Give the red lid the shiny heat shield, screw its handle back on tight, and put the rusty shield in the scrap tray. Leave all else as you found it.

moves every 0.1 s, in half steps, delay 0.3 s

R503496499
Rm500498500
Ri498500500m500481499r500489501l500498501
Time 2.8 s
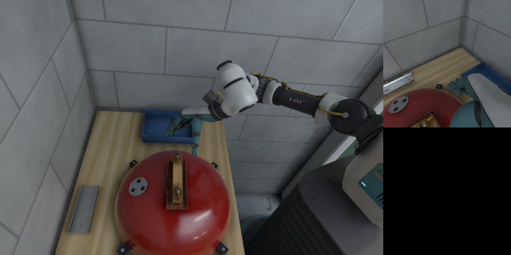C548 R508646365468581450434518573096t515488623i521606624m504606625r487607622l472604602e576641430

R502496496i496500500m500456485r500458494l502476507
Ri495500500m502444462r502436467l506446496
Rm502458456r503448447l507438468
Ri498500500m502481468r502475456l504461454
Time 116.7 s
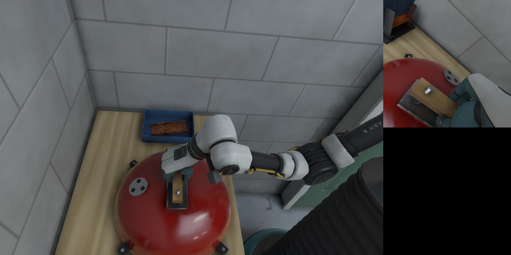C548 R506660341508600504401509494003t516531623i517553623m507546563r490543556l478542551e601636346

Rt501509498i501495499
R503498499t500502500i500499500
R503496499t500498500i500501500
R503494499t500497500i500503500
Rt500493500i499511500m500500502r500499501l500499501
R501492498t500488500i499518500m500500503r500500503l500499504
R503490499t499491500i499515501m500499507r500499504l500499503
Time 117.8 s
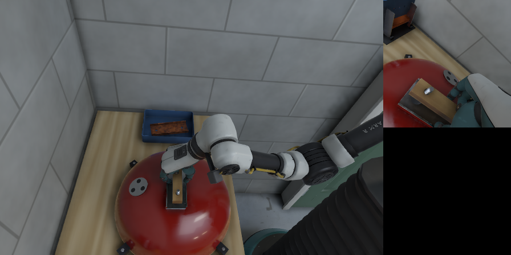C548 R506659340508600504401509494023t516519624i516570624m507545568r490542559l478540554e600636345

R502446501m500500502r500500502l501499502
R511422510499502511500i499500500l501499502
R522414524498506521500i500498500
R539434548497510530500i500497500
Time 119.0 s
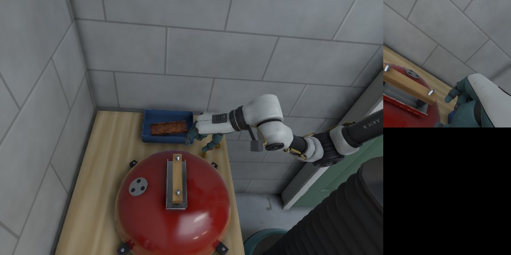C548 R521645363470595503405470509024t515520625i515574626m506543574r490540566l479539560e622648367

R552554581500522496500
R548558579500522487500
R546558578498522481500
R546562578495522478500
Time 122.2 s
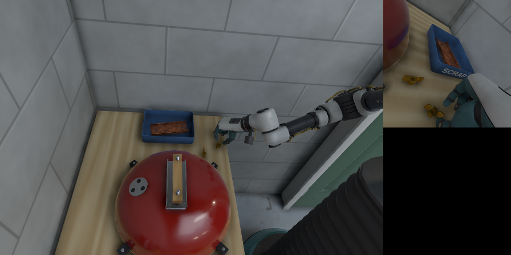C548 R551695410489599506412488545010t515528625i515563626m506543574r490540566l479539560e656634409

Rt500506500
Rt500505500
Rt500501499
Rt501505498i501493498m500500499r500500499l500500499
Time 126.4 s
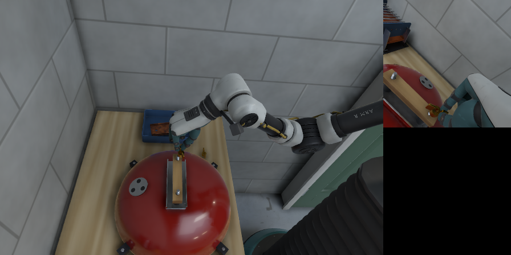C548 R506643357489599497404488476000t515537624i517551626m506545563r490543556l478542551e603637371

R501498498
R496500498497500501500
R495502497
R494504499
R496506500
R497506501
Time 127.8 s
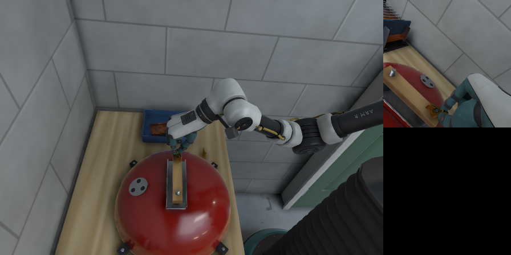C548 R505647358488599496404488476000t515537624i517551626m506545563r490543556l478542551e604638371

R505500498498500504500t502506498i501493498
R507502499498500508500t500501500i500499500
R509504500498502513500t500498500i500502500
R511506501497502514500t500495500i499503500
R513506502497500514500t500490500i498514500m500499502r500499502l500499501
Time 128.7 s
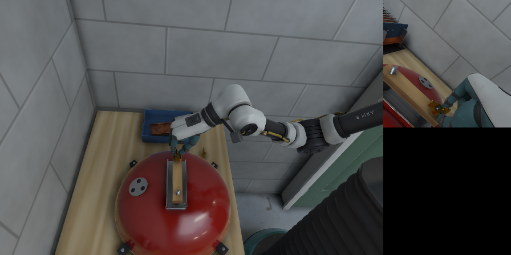C548 R506649358479598494405478477003t515533624i516557626m506544563r490543556l478542551e610641374

R513504502496500518500m500500505r500501503l500500502
R518502504i500497501r500500502
R522500509500500504500r500500502
R530498511l501500501
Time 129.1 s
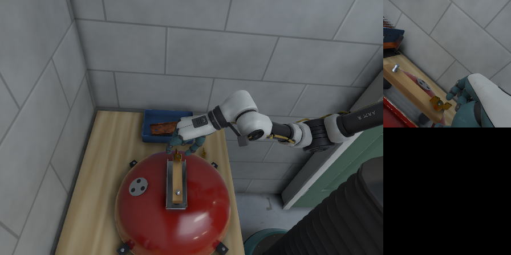C548 R507650358468594492408467478028t515518624i515578624m506544570r490541563l478540556e618644378

R539500506r500499501
R546500493l500500501
R543500476l500499501
R525498459i501495500
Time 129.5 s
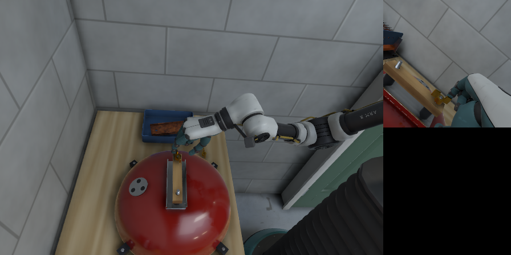C548 R511651360463592491410462478027t515518624i515578626m506543574r490541565l478540558e624644383

R502496450i501495500
R476496455i501496500
R459498471i501498500
R453498499i501501500
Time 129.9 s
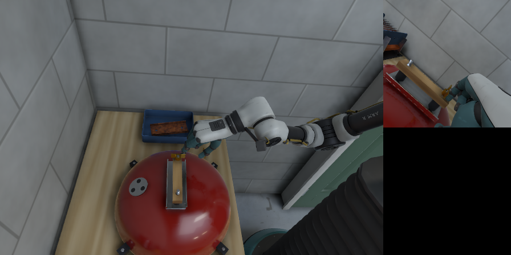C548 R518651357463592491410462478027t515518624i514577625m506543574r490540566l479539559e629647381

R462500524
R480498541i500505500
R502498546i499505500
R528496538i498504500
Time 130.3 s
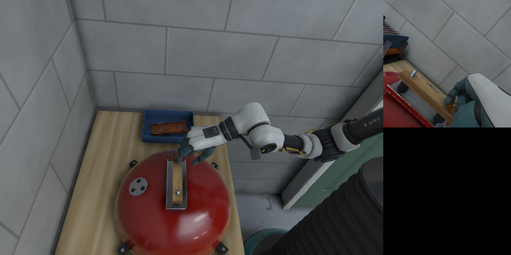C548 R512651352463592491410462478024t515518624i516570625m506543574r490540566l479539559e623647372

R546496520
R549496495
R543498472i499496500
R520498454i500494500
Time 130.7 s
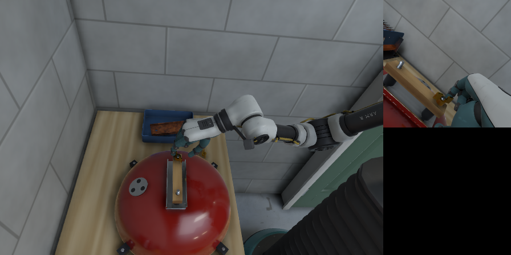C548 R511652359463592491410462478028t515518624i516578625m506543574r490540566l479539559e624645382

R499498448i501494500
R474496458i502495500
R458498477
R454498504
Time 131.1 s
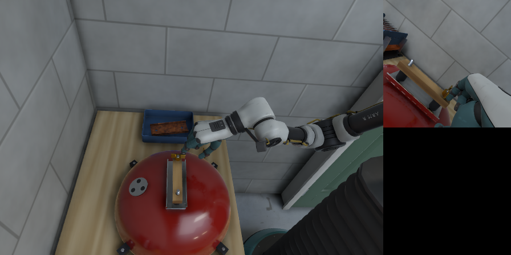C548 R518652357463592491410462478028t515518624i513578625m506543574r490540566l479539559e629647380

R463498526i500503500
R484498541i500505501
R507498546i499505501
R532498536i499503500
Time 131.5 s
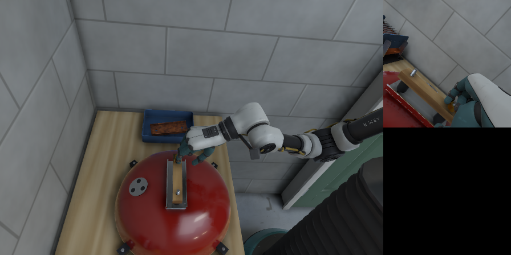C548 R512652352463592491410462478024t515518624i516570625m506543574r490540566l479539559e623647373

R548498517
R549496491
R540496468
R518496453i500495500
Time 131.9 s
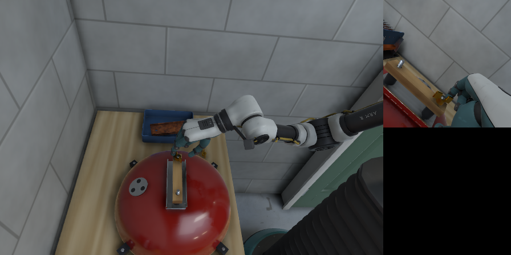C548 R511652360463592491410462478028t515518624i516579626m506543574r490540566l479539559e624645382

R496498449i501495500
R470496461i501496500
R456498481
R456498507
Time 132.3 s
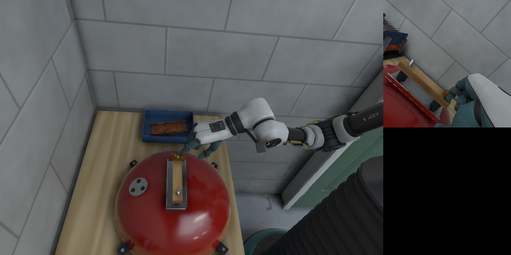C548 R518652356463592491410462478027t515518624i514577625m506543574r490540566l479539559e629647380

R465500530i500503501
R488498543i500505501
R511498546i499505500
R535498533i499503500
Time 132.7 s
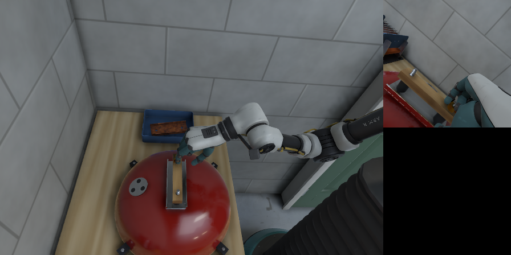C548 R511652352463592491410462478024t515518624i516570625m506543574r490540566l479539559e623647373

R549496513
R547496485
R536496467i500495499
R514498453
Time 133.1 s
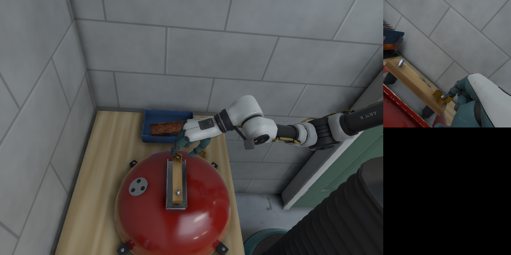C548 R511652360463592491410462478028t515518624i515579626m506543574r490540566l479539559e625645383

R492498449i501495500
R468496462i501497500
R454498484
R456498512
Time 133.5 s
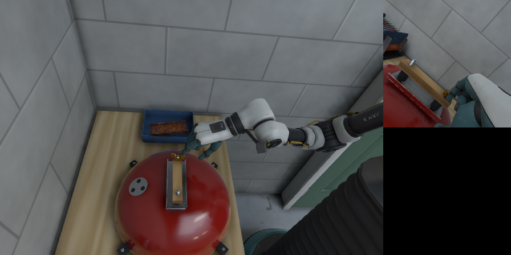C548 R518652356463592491410462478027t515518624i514577625m506543574r490540566l479539559e630648379

R466500532i500504501
R487498540i500505501
R506498538i499504501
R518496527i499503500
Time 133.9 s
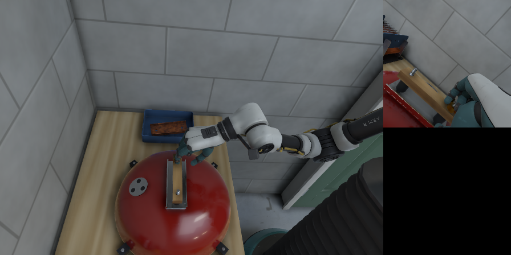C548 R511652352463592491410462478024t515518624i516571625m506543574r490540566l479539559e623647373

R522496515i499500500
R519496507
R514496503i499495499
Ri499493499
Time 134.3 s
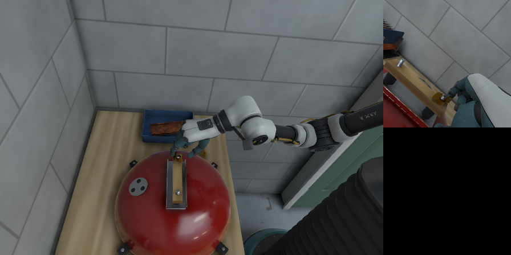C548 R510653359463593491410462478028t515518624i516578626m506543574r490540566l479539559e623645381

R506496501
R506496501i500492499
hold
Ri501492499
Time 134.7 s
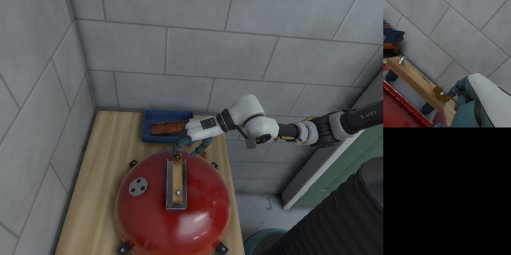C548 R512653360463593491410462478029t515518624i515580626m506543574r490540566l479539559e625645384

Ri501493500
hold
hold
hold
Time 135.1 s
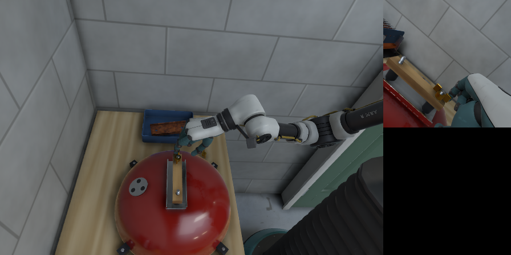C548 R512652361463593491410462478027t515518624i514577625m506543574r490540566l479539559e625645384

R510498498
R514498498i501494499
R519498498
R519496498
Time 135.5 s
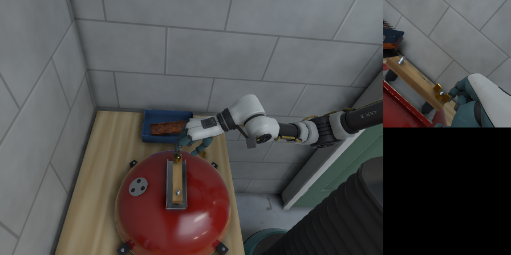C548 R512652361463592491410462478027t515518624i515576626m506543574r490540566l479539559e625645384

R518496495
R517496493i501492499
R519496489
R519496489
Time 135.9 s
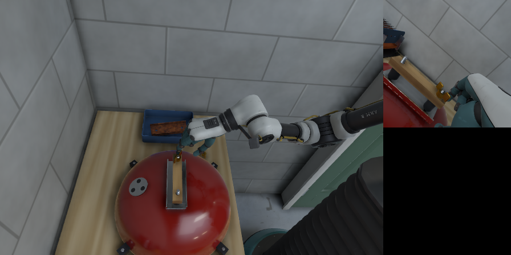C548 R514652361463592491410462478027t515518624i515577625m506543574r490540566l479539559e627645385

R518496486i502490499
R517496484
R515496483i503489499
R514496480i503488499
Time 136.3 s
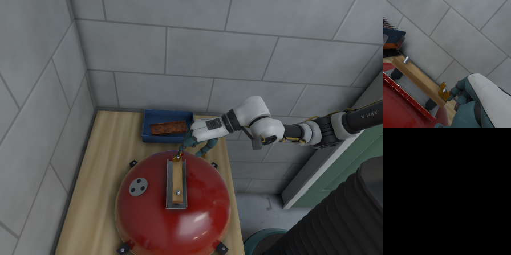C548 R516652360463593491410462479028t515518624i514578625m506543574r490540566l479539559e629646384

R513496478i504487499
R512494475i504486499
R510494471i504485499
R509496469
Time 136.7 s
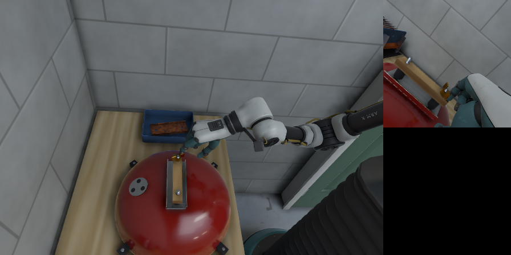C548 R517653359463593492410462479028t515518624i513579625m506543574r490540566l479539559e629647382

R507496468i505485499
R506496465
R503496495500500500500 B500500500
R504496495
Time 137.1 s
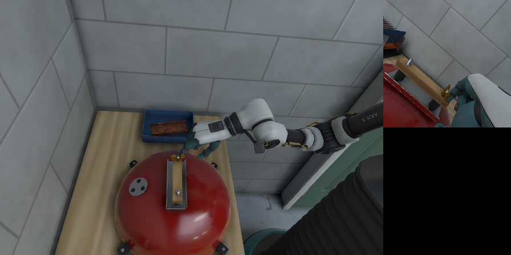C548 R517652358463593492409462481027t515518624i513577625m506543574r490540566l479539559e629648378

Ri505489498
Ri503493499
Ri503494499
Ri503496499
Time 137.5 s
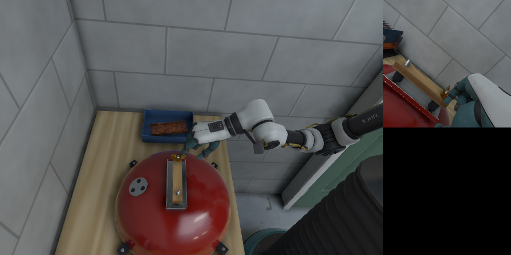C548 R517652358463593493409462483024t515518624i516571625m506543574r490540566l479539559e629648378

R507498490t500505500i501495500
R509500495i500499500
R511500501t500501500i499500500
R505498509t501505499i501494499m500500499r500500499l500500499
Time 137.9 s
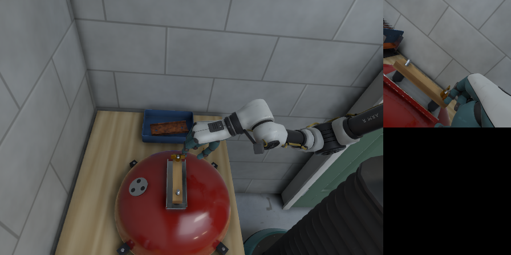C548 R517652358463593493409462482023t515518624i516570625m506543574r490540566l479539559e629648379

R498490517t501509498i501489498m500500497r500500497l501500497
R498476521t501511498i501488498
R506470525503500499500m500500497r500500497l501501497
R519502543508504497500t499494502i499508502m500500502r500500502l500500502
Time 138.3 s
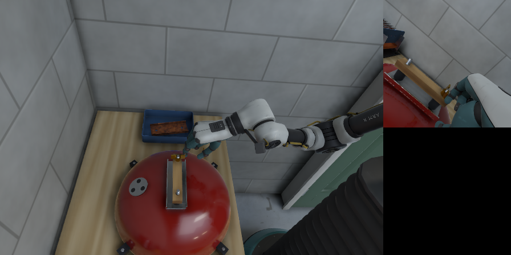C548 R518652359463593492409462481020t515522624i515570625m506543574r490540566l479539559e630647381

R532542562513506497500t499492502r500500502l500500502
R539572575513508495500r500501503l500499502
R540580578513508497500m500500502r500500502l500500502
R536584576509510495500
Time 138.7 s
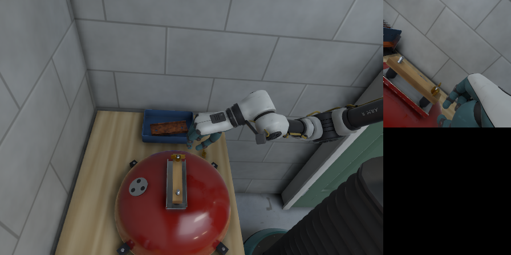C548 R518649365464593495409463481006t516531623i516561624m506543571r490540563l479539556e630643390

R533584574504508491500
R531584573498508481500
R528584570494506475500
R523576558493504474500
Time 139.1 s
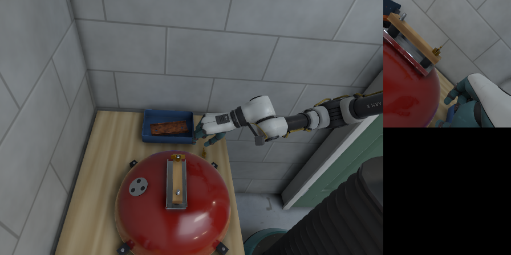C548 R526665380466594504407467484018t515524624i515570626m506543574r491540566l479539559e642639403

R517566546494502477500
R511550528497502483500
R505536512
R502520501499500497500
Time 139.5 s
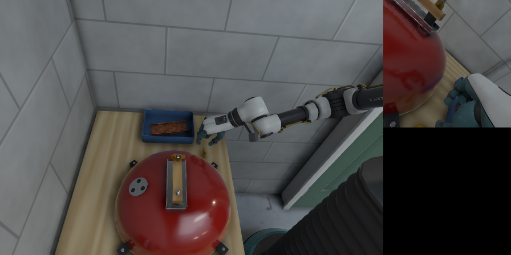C548 R533682394480598502403481488018t515524624i515570626m506543575r491540566l479539560e644633410

hold
hold
hold
hold
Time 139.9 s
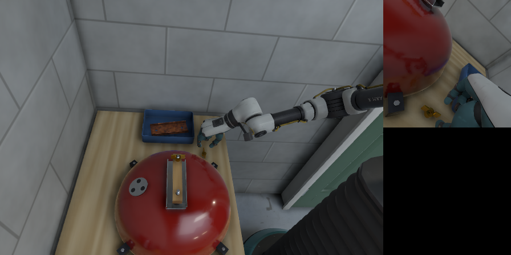C548 R534691398488599500401488489018t515524624i515570626m506543575r491540566l479539560e643634409

hold
R499496497
hold
R499498497
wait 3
R496512498500496500500t500505500i500494500
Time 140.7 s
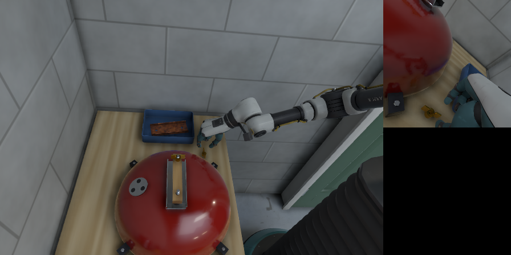C548 R534691398488599500401488489018t515524624i515570626m506543575r491540566l479539560e643634409

R494526499498494499500
R496530500498494499500t500505500i500493499
R498524499t500504500i500493500
R501512498t500504500
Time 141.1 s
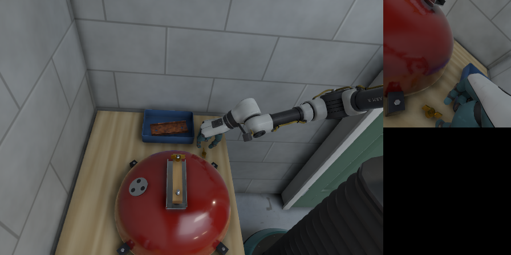C548 R534693398488599500401488488015t515526624i515567626m506543575r491540566l479539560e643634409

Ri501495500
Rt500504500i501493500
Rt500504500i501494500
Rt500504500i501494500
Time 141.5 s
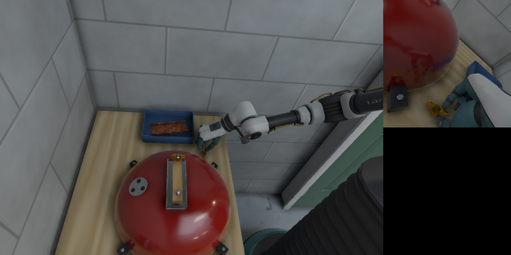C548 R533697398488599498402488486005t515531624i515560626m506543575r491540566l479539560e641636406

Rt500504500i501495499
Rt500504500
Rt500501500
Rt500505498i500494498m500500499r500501499l500500499
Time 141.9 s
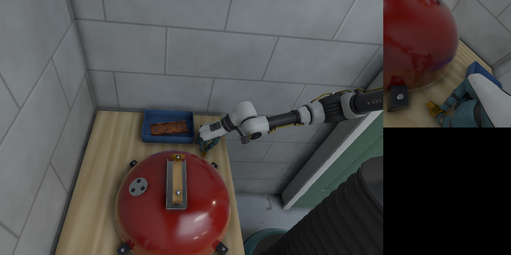C548 R533697398488599499402488486000t515535624i517553626m506543575r491540566l479539560e641636406

Rt501509497i501489496m500500497r500500497l500500497
Rt501511496i502487495l501500497
R501494498m500500497r500500497
R500474496502500501500t501511496m500500497r500500497l501501497
